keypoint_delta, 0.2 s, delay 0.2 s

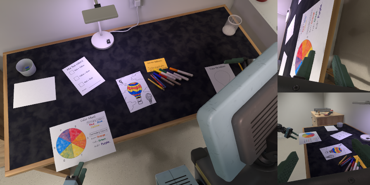R 390 694 440, -99 11 -4, -6 -20 98, 110. L -233 959 111, 11 46 88, 15 87 -48, 36. Camera 970, 2 89 46, 100 -2 0

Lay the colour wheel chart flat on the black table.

R500500500 L502497532499501500499501500
